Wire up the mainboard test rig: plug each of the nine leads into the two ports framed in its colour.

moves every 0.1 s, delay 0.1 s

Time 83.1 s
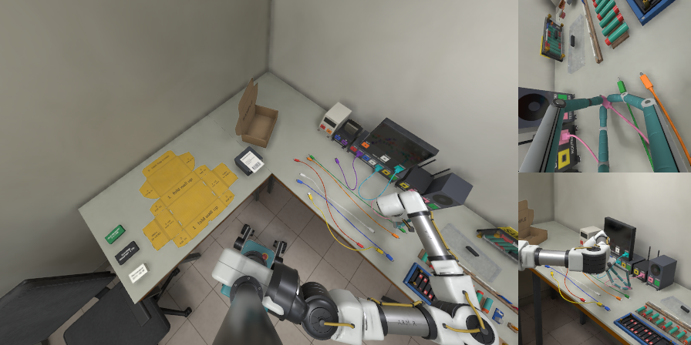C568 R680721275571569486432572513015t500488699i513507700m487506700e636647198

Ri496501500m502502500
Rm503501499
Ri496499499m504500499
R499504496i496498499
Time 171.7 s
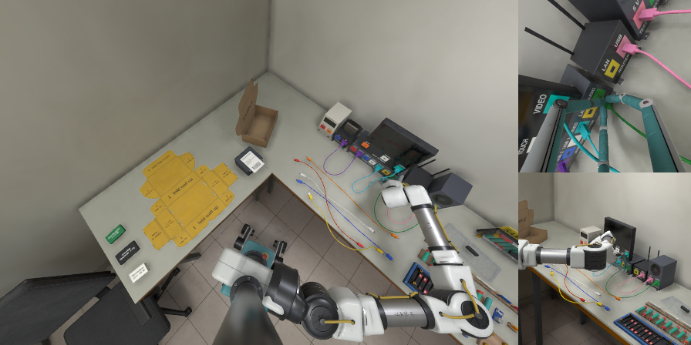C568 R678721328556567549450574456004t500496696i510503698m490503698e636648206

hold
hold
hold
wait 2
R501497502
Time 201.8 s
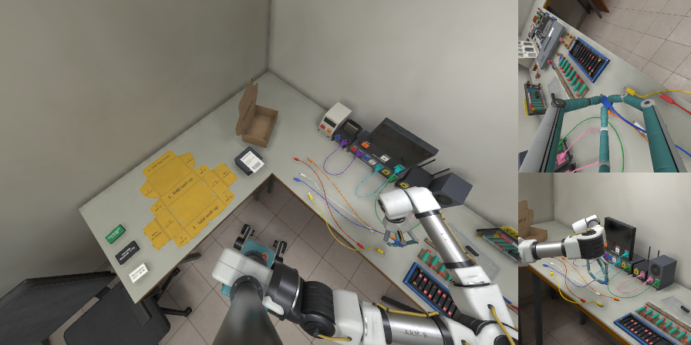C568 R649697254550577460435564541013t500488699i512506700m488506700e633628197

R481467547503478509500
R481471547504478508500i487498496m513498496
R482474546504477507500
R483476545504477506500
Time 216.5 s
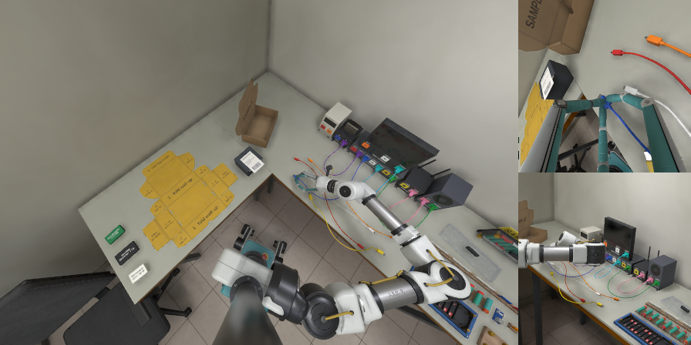C568 R553720333444569546553572456007t500495696i512503698m488502698e635651223

R501474509499502499500
R502468513498505499500t500500499i488499497e497480508
R503462516495509498500i489499497m511499497
R505459519493514497500
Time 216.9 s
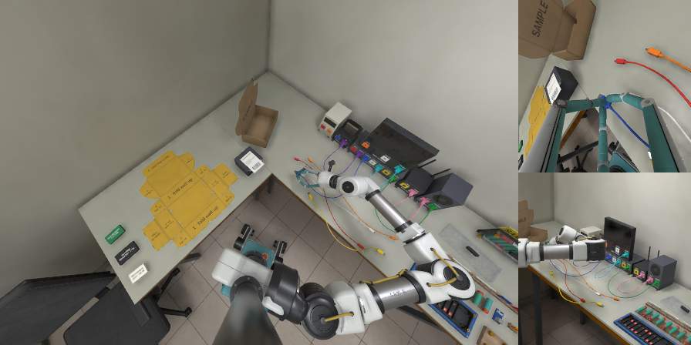C568 R554711337447571547552571452007t500495696i512503698m488503698e634645226

R506458521491518495500t500502500i487496496m513497496
R508460523490521495500i487496495m514496495
R510464524490523495500i486496495
R512469524491523495500i487497495m513497495
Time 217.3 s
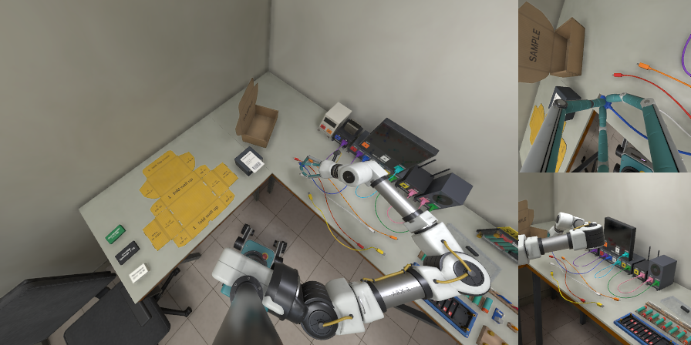C568 R558699345461578549542562434006t500496696i512503698m488502698e630631233

R513473524493524495500i488498496m512497496
R513477525494524495500t500500499m512498496e479461521
R515481525495525495500i489498497
R516486525496525495500m511498496
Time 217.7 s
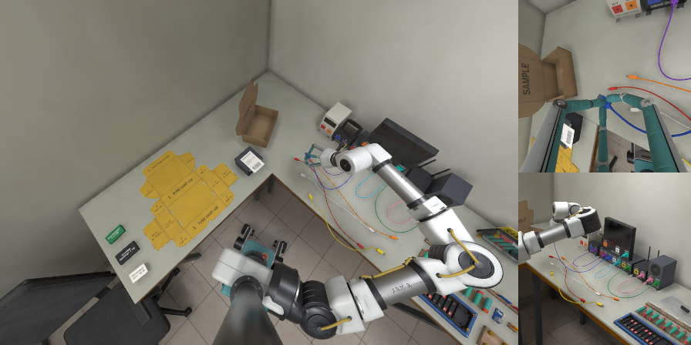C568 R564692353479584550525555420007t500495695i512503698m488502698e624618240

R517490524497525495500t500502500i487497496m513497496
R519495524499525495500i486497495m513497495
R519500523500525496500
R519506521501525496500m514497495
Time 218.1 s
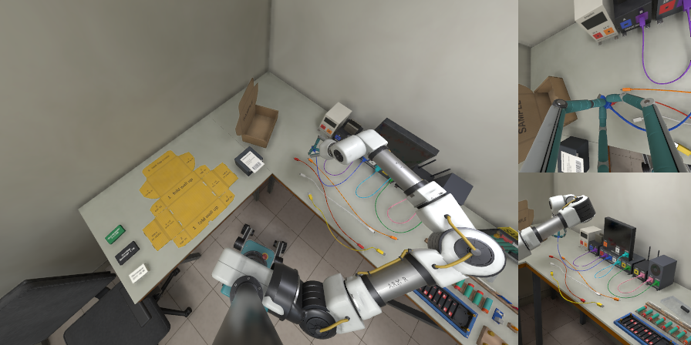C568 R572690361497586552504552415006t500496696i512503698m488502698e616609247

R520510520502525496500m513497496e481492523
R519514518504525495500e483498524
R519518517505525496500t500501500i487497496m513498496e484502525
R519521516506525496500e487509526
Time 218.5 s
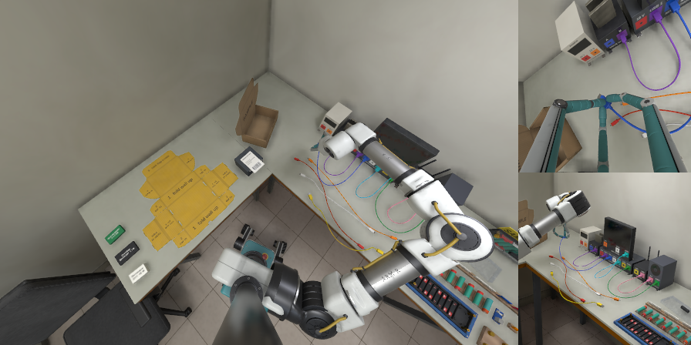C568 R580694367516584552483555418006t500496696i512503698m488502698e610606255

R519524515507524496500i488498496m512498496e487511526
R519526515508524496500t500500499e485514529
R520528516509524496500t500499500i489499496m511499496e484515529
R522529517510523496500e489524528
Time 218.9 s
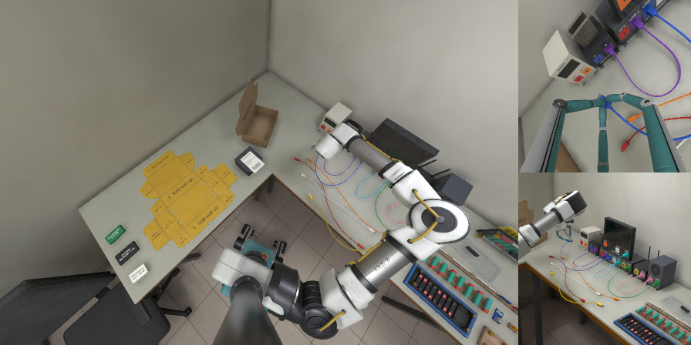C568 R588703372534579552464562430007t500495696i512503698m488503698e605610264

R525531518511522496500t500502500i487497496m513497496e490530529
R527530520511519496500t500503499i486497495
R528528520509515496500
R526523520506510497500m514497495
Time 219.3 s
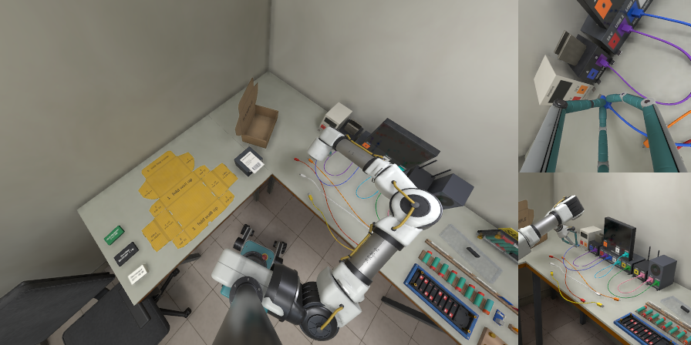C568 R598712377548571551453570447006t500496695i512503698m488503698e601618271

R525519518t500501500
R523516517
R521513516501501500500
R518510514
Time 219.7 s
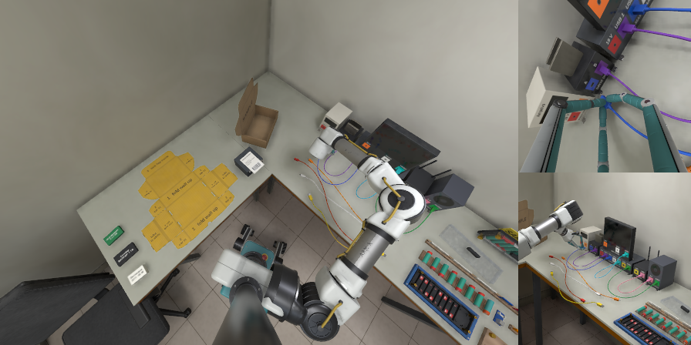C568 R606718383552569551451572451006t500496696i512503698m488502698e601624275

R515507512i487498496m513498496
R511505508
Rt500501500
Ri488498496
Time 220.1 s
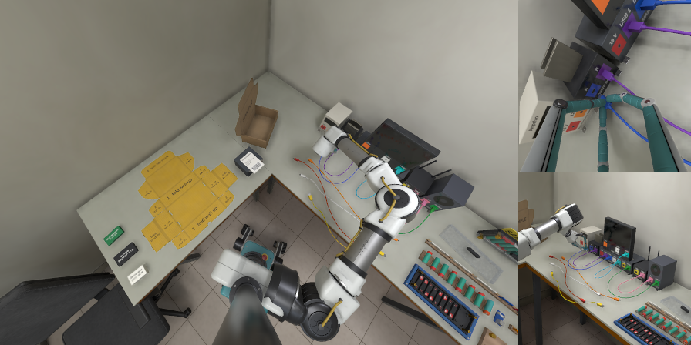C568 R611720387552569551451572451006t500496696i512503698m488503698e601628275

R500499500m512498496
R499499500t500500499m512499496
Ri489499497
hold
R501498501t500502500i486498496m514497496
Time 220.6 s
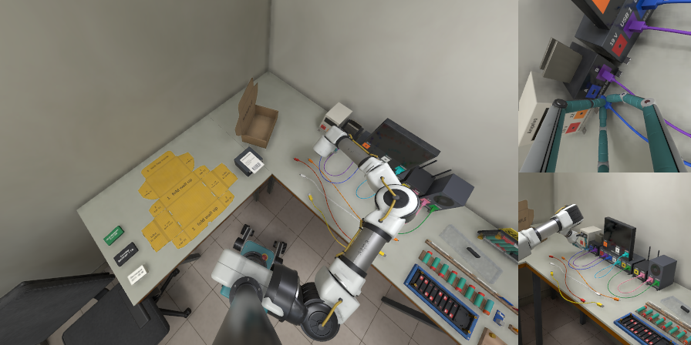C568 R611720387552569551451572451006t500496695i512503698m488503698e601628276

R503498503i486496495m513496495
R504498504m514496495
R504498505t500501500
R504498505i487497496m513497496
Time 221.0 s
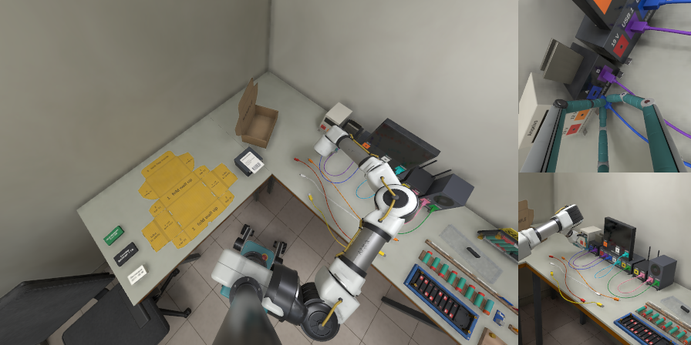C568 R612720388552569551451572452006t500496696i512503698m488503698e601629276

R504498505t500500499i488497496m512498496
Rt500499500
Ri489498496m511498496
Rt500502500i487497496m513497496
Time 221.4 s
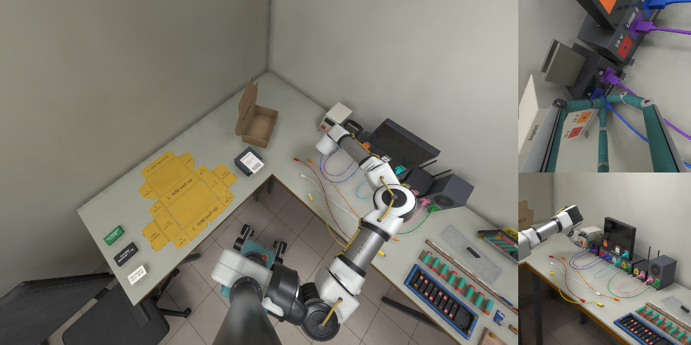C568 R614720390552569551451572451007t500495696i512503698m488503698e601629276

hold
Rt500502499i486497495m514497495
Ri487497496m513497496
R498498499t500499500i488497496m512498496
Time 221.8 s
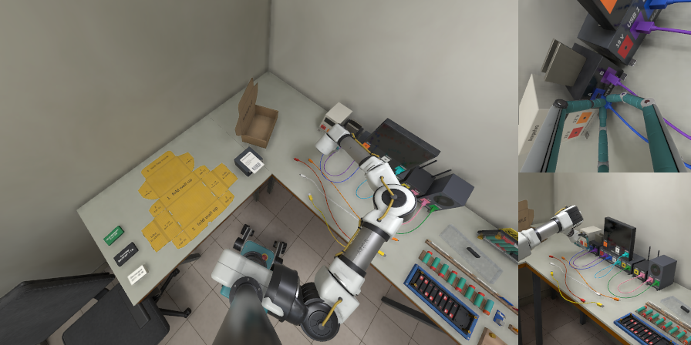C568 R614720390552569551451572452006t500497695i512503698m488503698e601629276

R497498497t500500501e497499502
R497497497t500501500i487497496m513497496
R497496497t500502499i486497495m514497495
R498496499t500501499i487498496m513497496
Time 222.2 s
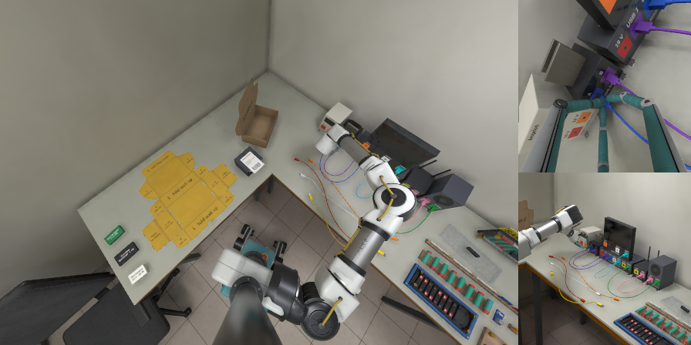C568 R614721390552569551451573452006t500496696i512503698m488503698e601629277

R500497501i488498496m512498496
R501497502
R501498502t500501500i486497496m514497496
R501498501i486497495m514497495
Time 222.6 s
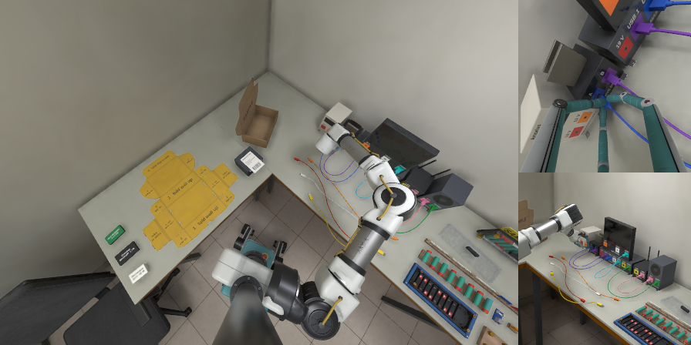C568 R614720391552569551451572452006t500496695i512503698m488503698e601629277

Rt500502499
R500498500
Rt500501500i487497496m513497496
Rm514497495
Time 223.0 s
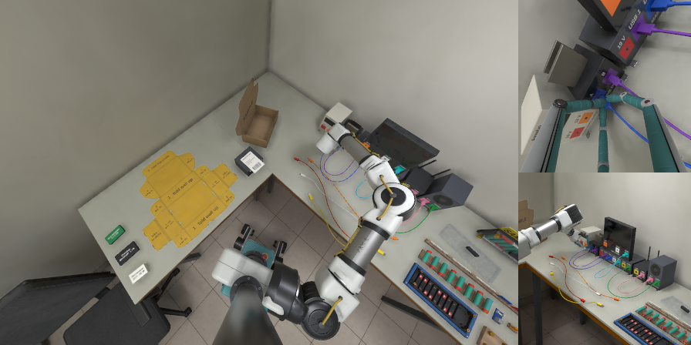C568 R615720391552569551451572451005t500497695i512503698m488503698e601629277

Ri486497495
R500499500i487497496m513497496
R502499502t500500499i488498496m512498496
R503499503t500499500
R505499505
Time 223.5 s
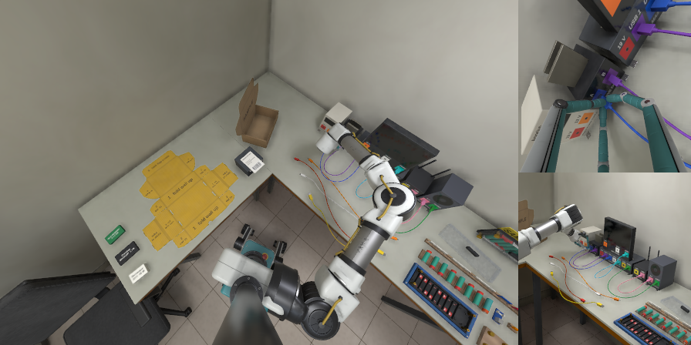C568 R615720391551569551451572451006t500497695i512504698m488504698e601630277

R506499506t500500501i487495495m513495495
R507499506t500501500
R508498507m514494495
R509499508
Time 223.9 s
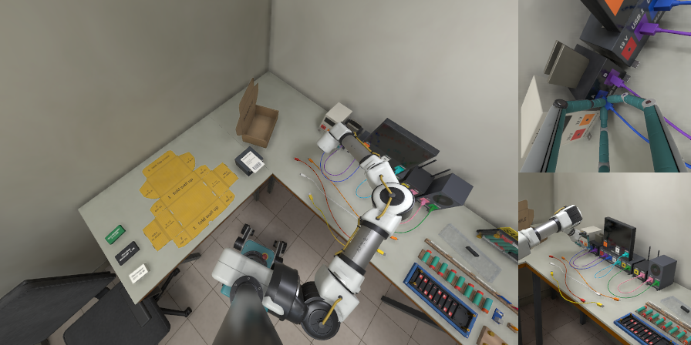C568 R616720393551569551451572451007t500497696i512506698m488505698e601631278

R510499508
hold
hold
Ri486492496
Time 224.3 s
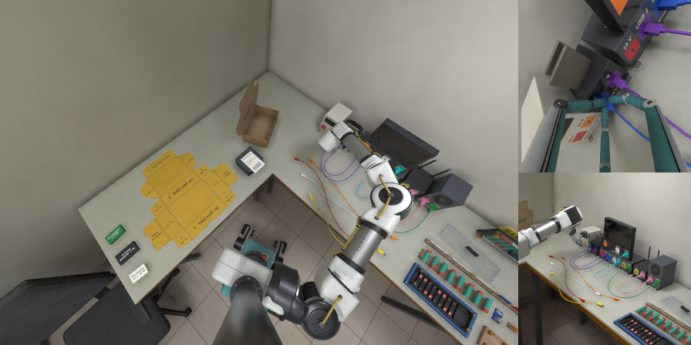C568 R618720394551570551451572451007t500497695i512507698m489507697e601632279

Rm513492496
hold
R500500500500500500500
hold
hold
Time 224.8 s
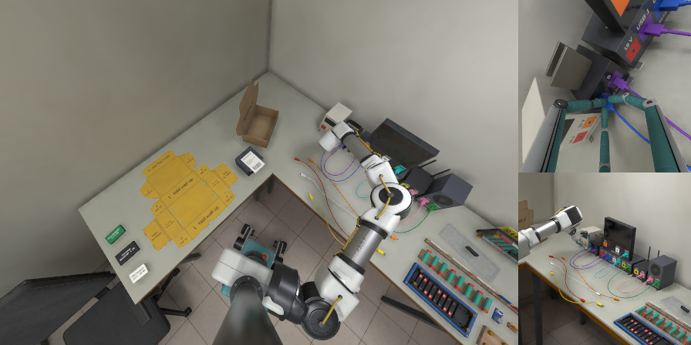C568 R618720394551570551450572451007t500497695i512506698m489506698e602631278

hold
Rt500501500
Ri491496498m509496498
R501499501t500501500i498499500m502499500
Rt500499500i501500500m499500500
R500500500t500498500i501500500m499500500
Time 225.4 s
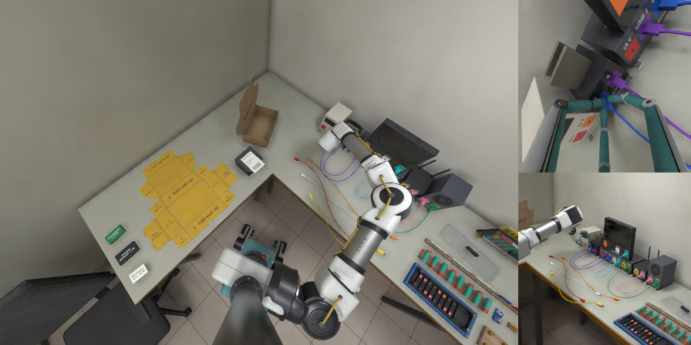C568 R617720394551570551450572451008t500497696i513506698m488506698e601631278

Rt500497500i501501500m499500500
Rt500497500i502501500m498501500
R497498497
R494493494i501500500
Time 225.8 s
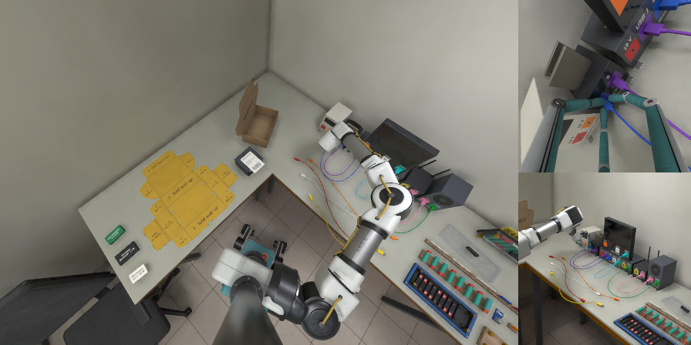C568 R617720393551570551450572451014t500493696i515507698m485507698e601631278

R490488490499499500500t500494501i499500500m499501500
R485485484497495501500t500492503i500501501m500501501
R481487480495490502500t500492503i499501501
R480490478493485503500t500500501i497500499m503499499
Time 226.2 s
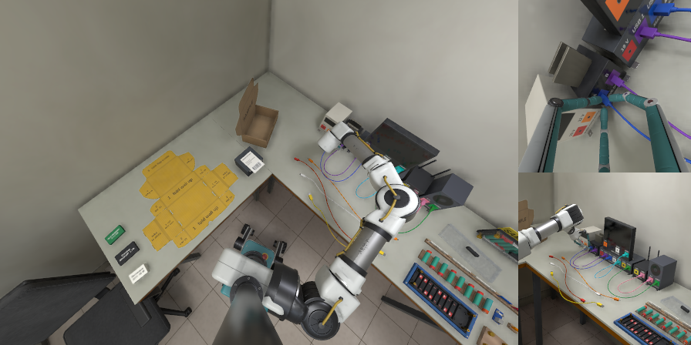C568 R613717389548571551452570447020t500485699i515508699m485508699e603627274

R480493478491481504500t500498501i500501501m500501501
R482494479491478504500t500501500i498499500m502499500
R484495481492476504500t500498501i501500501m499501501
R485497482493476504500
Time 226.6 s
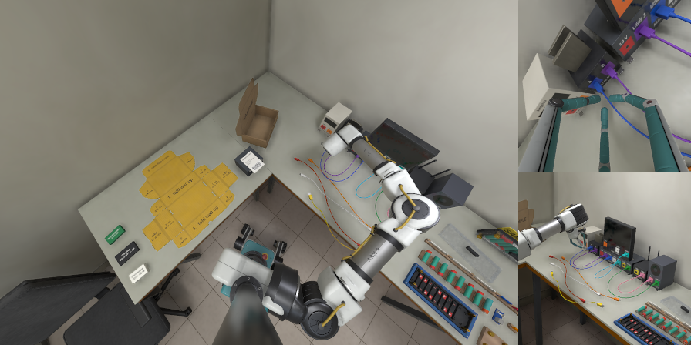C568 R606716383533578553464562431018t500485699i514508699m486508699e611625266

R486498483494475504500
R487498484495475504500e523512474
R487498484496475504500
R488497485498475504500
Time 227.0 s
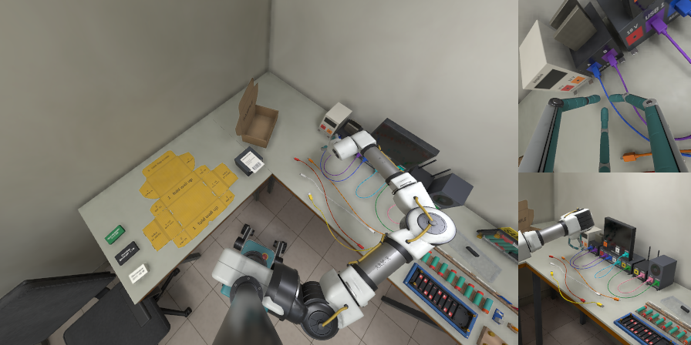C568 R601715377514583555482556419020t500484700i514508700m485508699e618628257

R488498485499475504500
R489499485500474504500
R488499485501474504500
R488499485503475504500
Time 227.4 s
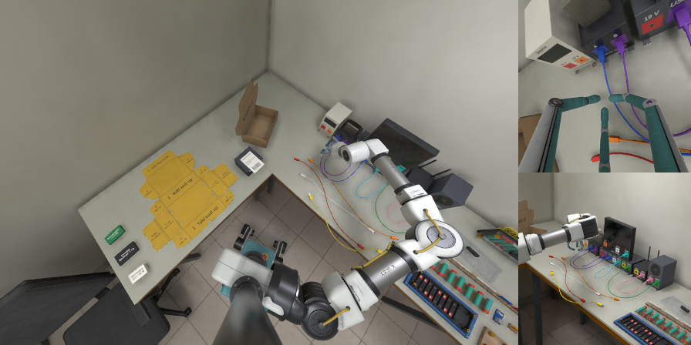C568 R595715373494583555503555417020t500483700i515508700m485508699e625635249

R488499485504475504500
R488499485506475504500
R488500484507475504500
R487501484508476504500
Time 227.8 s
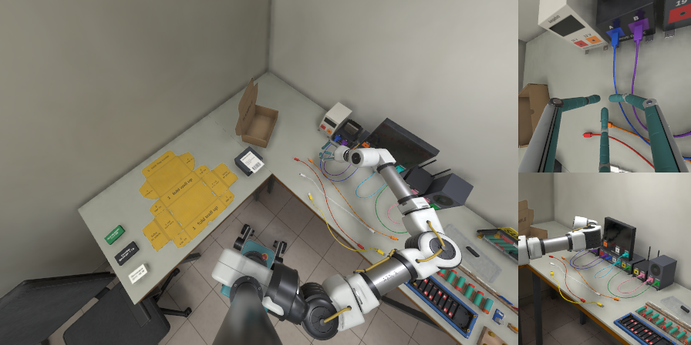C568 R590715368475580555524560423021t500483700i515508700m485508699e629645242

R486501483509476503500
R485502482510476503500
R486504483511477504500
R490510485512479504500
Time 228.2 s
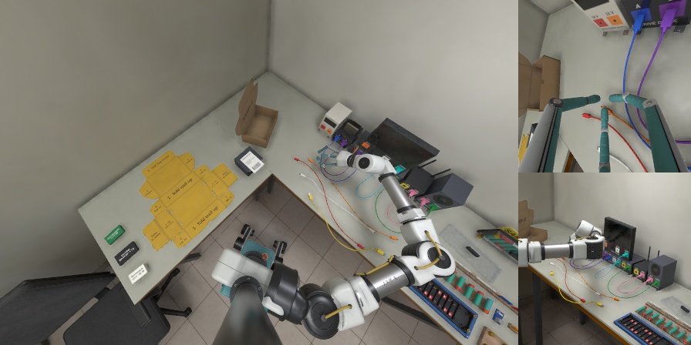C568 R585716362458573554540568439021t500483700i515508700m485508699e632655236

R494515489511482504500
R495516489509486503500
R494513490507491502500
R494508492504495501500
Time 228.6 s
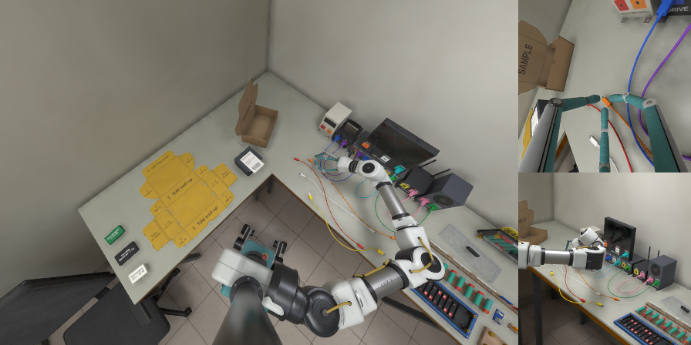C568 R582721359446565553547576454021t500483700i515508700m485508699e632664232

hold
hold
hold
hold
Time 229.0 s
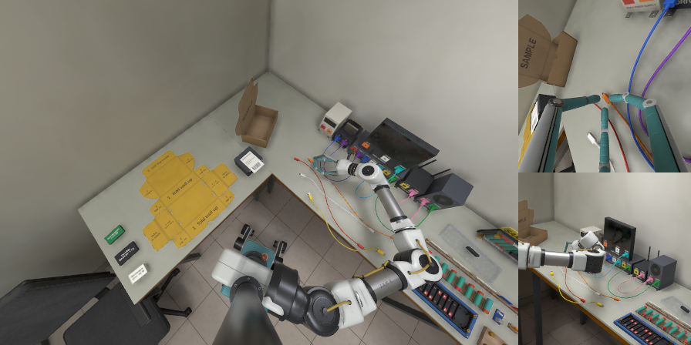C568 R581722358444564553547577456021t500483700i515508700m485508699e632666231

R492500504500502500500e499497504
R486502507500505500500e498497506
R484506508500506500500
R487510506500506500500
R491513503500505500500
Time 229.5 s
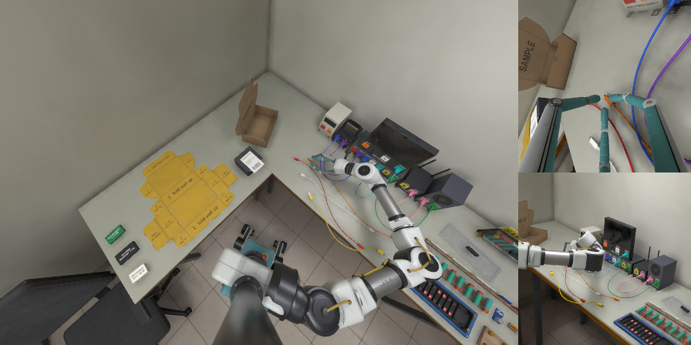C568 R578723361447564555545577454021t500483700i515508700m485508699e632665233

R495512502
R497508500
Rt500503500i497499500m502499500
R499502499t500506500i495498500m504498500
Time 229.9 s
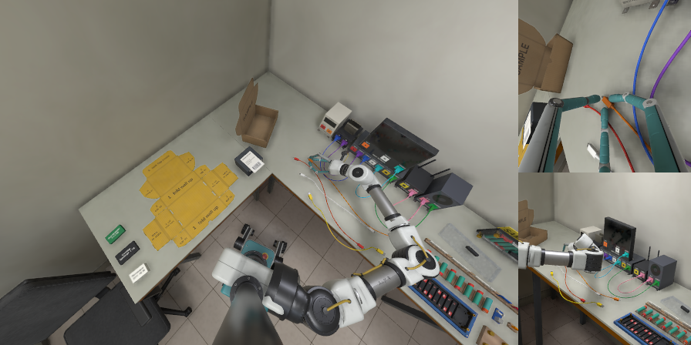C568 R577727361449564557543577453020t500484700i514508700m485508699e632666233

R499501499i495498500m504498500
Rt500501500i499499500m501500500
Rt500504498i495497498m505497498
Rt500508497i490494496m510494496
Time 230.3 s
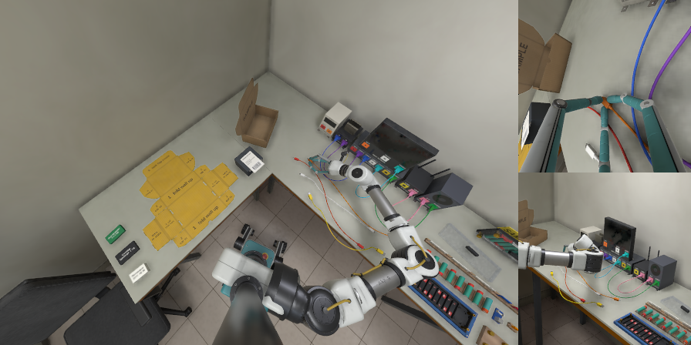C568 R577728361449564557543577453012t500489700i511506700m488507700e632667233

Rt500508497i488494495m512494495
R498498500t500505498i488495495
R498496500t500503499i489497496m510496496
R499493500m511496496
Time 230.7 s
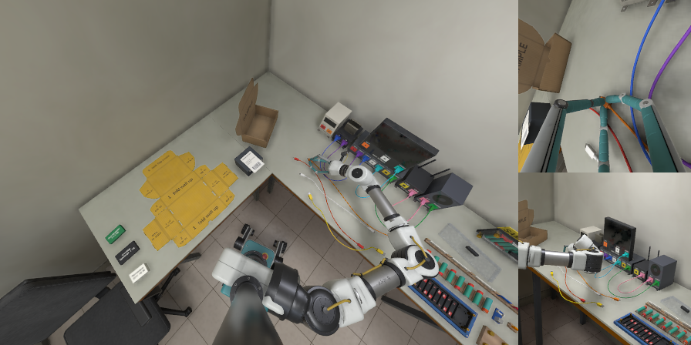C568 R577728361449564557543577452005t500495697i509503699m489504698e632667233

R499490499t500503499i488496496m512496496
R499488499
R499485499
R498482500
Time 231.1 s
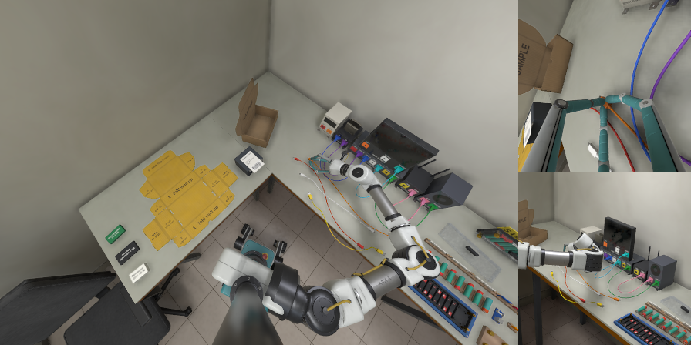C568 R577726361449564557543577452005t500495697i509503699m489504698e632665233

R498481500i489497496
R498486500m511497496
hold
R499496499
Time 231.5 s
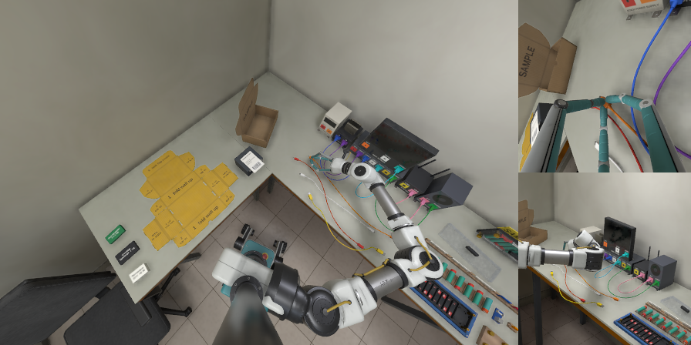C568 R577721362449564557543577452005t500495697i509503699m489504698e632663233

Ri488497496m512497496
hold
hold
R498499507499501499500
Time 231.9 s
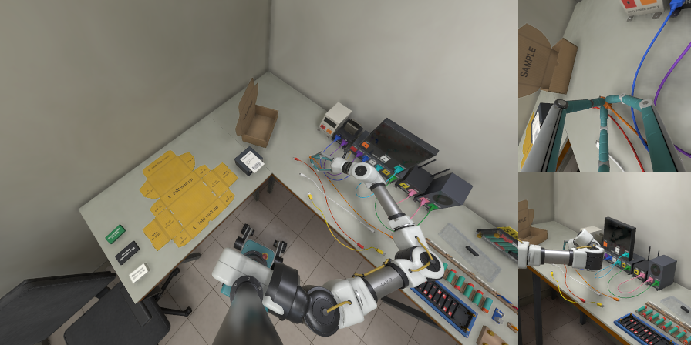C568 R577720361449564557543577452005t500495697i509503699m490504698e632663233

R498499514498503499500
R497499520495508498500
R496499522492514497500
R496498522490518496500
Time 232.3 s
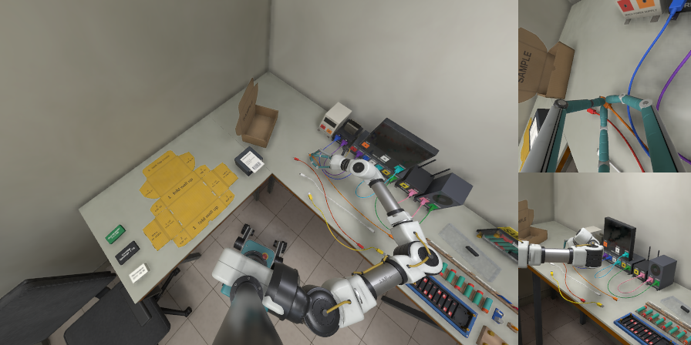C568 R577721367454568557540574446005t500495697i509503699m490504698e630660239

R496497521490521496500e489463530
R498497520491522496500e487461530
R499497518491523496500i488498496e484460531
R499498517493523496500e482461529
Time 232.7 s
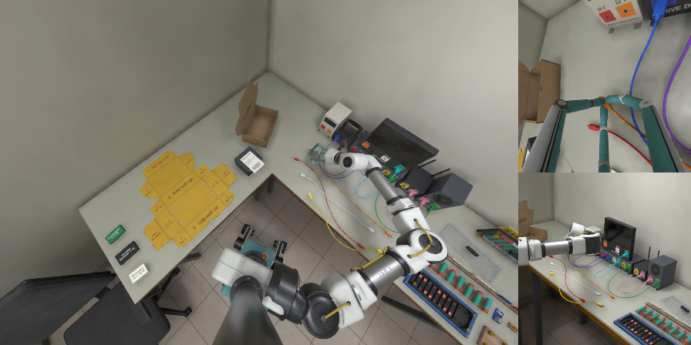C568 R577721374470575559528565430005t500495697i509503699m490504698e626647248

R500498516494523496500
R500498515495523496500
R501498514496524496500
R501498514497524496500
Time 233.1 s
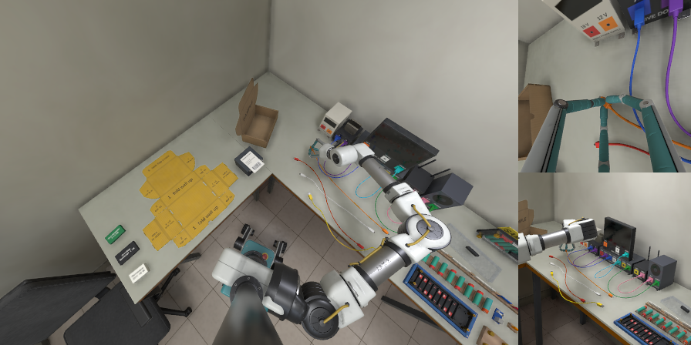C568 R579721379489580559511560421005t500495697i509504699m490504698e619635258

R502499513498525496500
R503499512499524496500
R504499512501524496500
R505499511502524496500m512497496e476494524
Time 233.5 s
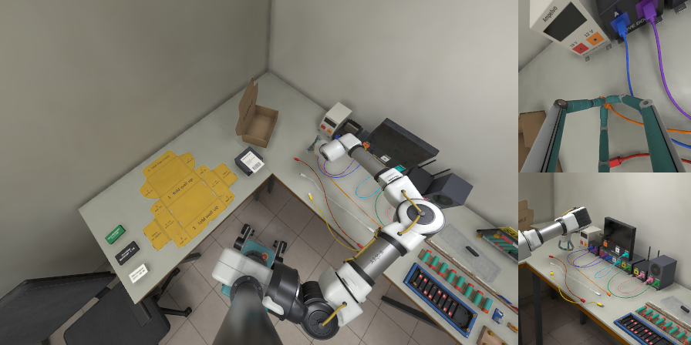C568 R582722383508581558492559419005t500495697i509504699m490504698e610626267

R506499511503524496500
R507500511505524496500
R507500511506524496500
R507499511507523495500
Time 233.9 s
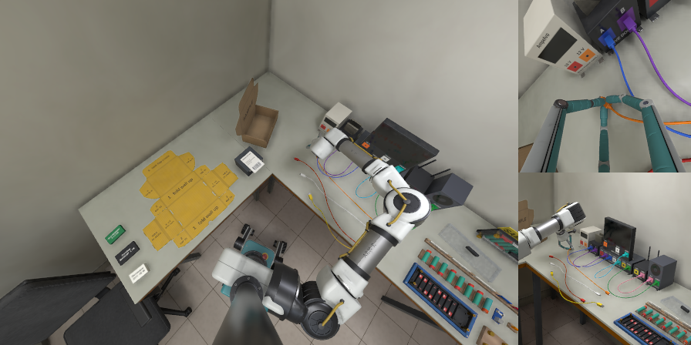C568 R586722387527578557474563427005t500495697i509504699m490504698e602625274

R508499512508523495500t500502499
R509500512509522495500e475511523
R510500514510522495500i487498495e479519521
R512499515511521495500t500503499m513497495
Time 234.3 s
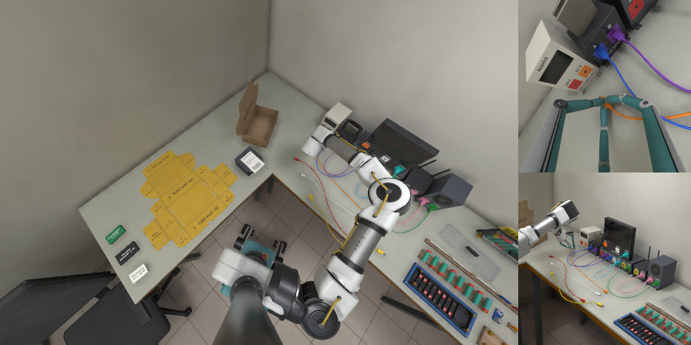C568 R591722391545571555460571442005t500495697i509504699m490504698e594627282

R514500516511519496500
R515498516509514496500i487497495
R516498515506508498500
R515497513i486497495
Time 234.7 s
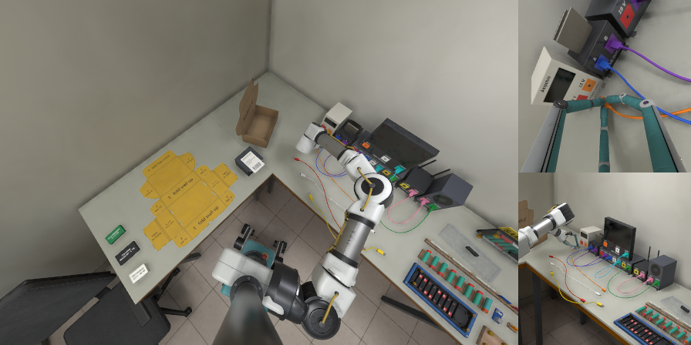C568 R597721396557563552454578457005t500495697i509504698m490505698e589632287

R513498511
R508498507
R503498504
hold
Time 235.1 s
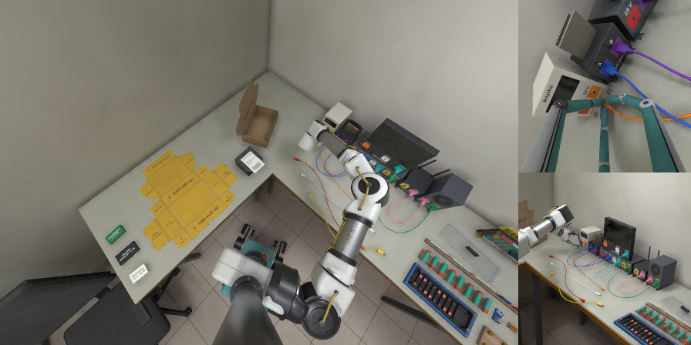C568 R601721399558563552454578458005t500495697i509504698m490505698e589634287

Ri486498495
hold
hold
R502497502
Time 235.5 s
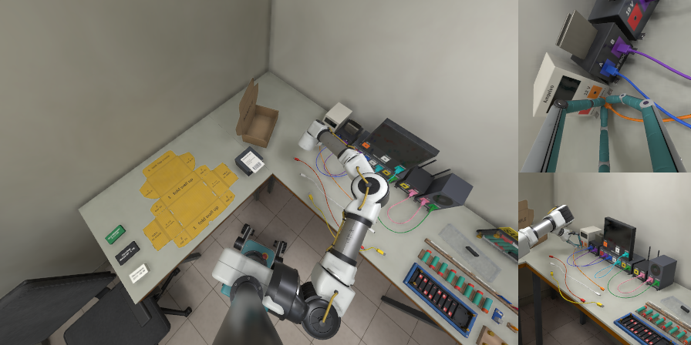C568 R601721399558562553454578458005t500495697i509504698m490505698e589634287

R505495504
R507495506
R507496506t500502499
R505497506
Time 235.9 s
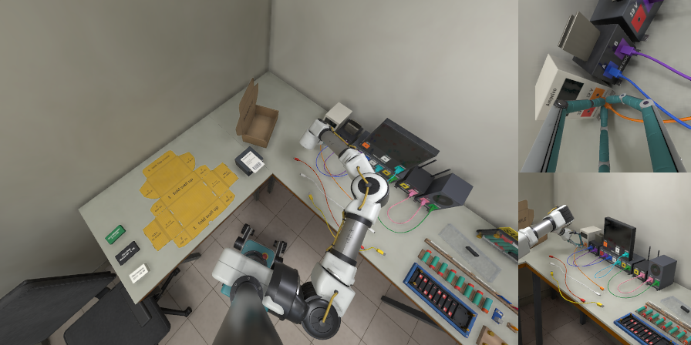C568 R603720401558562553454578458005t500495697i509504698m490505698e589634287

R504498505
Rt500502500
hold
hold
